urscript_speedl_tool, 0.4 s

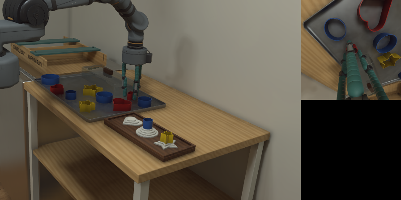R -37 521 1493, 0 100 0, -61 0 -79, 45. Camera 1397, 3 34 94, 100 -8 0

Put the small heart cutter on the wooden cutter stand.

speedl(in_tool([0.000, 0.000, 0.000, 0.00, 0.00, 0.00]), a=5)
rq_move(206)
